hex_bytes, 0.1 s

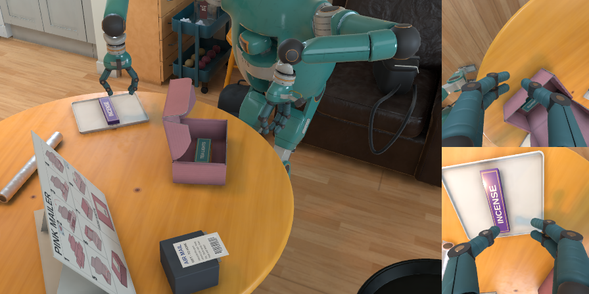R -308 865 1448, 1 100 0, 95 -1 30, 51, tips 0 -35 145, 12 33 146, -12 34 146. L 177 810 1171, -15 98 -14, -74 -21 -64, 19, tips 0 18 145, 12 -17 147, -12 -17 147. Base. Camera 970, 2 60 80, 100 -4 0

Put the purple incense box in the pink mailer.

85D76A8AB8047FF7AF96E800800800800800800800800800800800800800800800DA7800800800800800800800800800800800800
